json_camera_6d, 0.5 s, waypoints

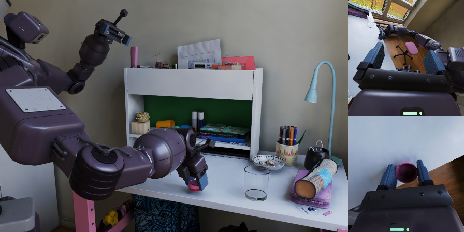R 74 217 1051, 29 83 47, 73 13 -68, 48. L -236 -335 1316, 45 38 -81, -76 -31 -57, 94. Camera 1152, -1 -98 -21
{"right": {"position": [0.074, 0.217, 1.051], "rotation": [0.622, -0.538, 0.568, 0.727, 0.127, -0.675], "gripper": 0.048}, "left": {"position": [-0.236, -0.335, 1.316], "rotation": [0.464, -0.872, -0.155, -0.764, -0.306, -0.568], "gripper": 0.094}}

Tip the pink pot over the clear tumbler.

{"right": {"position": [0.108, 0.120, 1.018], "rotation": [0.454, -0.547, 0.703, 0.865, 0.084, -0.494], "gripper": 0.044}, "left": {"position": [-0.236, -0.335, 1.316], "rotation": [0.464, -0.872, -0.155, -0.764, -0.305, -0.568], "gripper": 0.094}}
